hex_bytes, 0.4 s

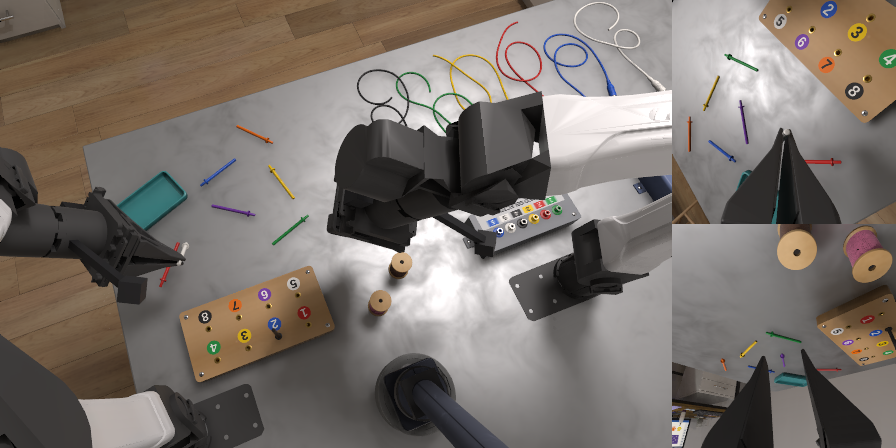R 51 559 212, -48 86 15, -14 9 -99, 30. L -204 570 172, 53 82 21, -50 50 -71, 3. Camera 667, 1 93 36, 100 -1 0

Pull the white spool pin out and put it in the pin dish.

6C6BB296D63D88D54597D6D77F47E27B1744B72FFF
